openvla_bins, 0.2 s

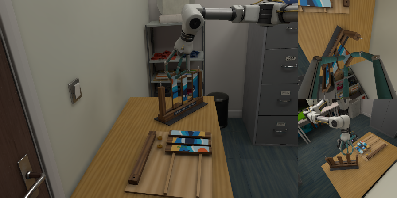R 124 -114 1209, -20 75 63, -65 -59 48, 30, tips 0 -14 195, 23 6 198, -24 7 198. Base. Camera 595, -8 -92 -38

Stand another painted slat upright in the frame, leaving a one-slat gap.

127 128 128 128 128 128 21 128 128 128 128 128 128 128 128 128 128 128 128
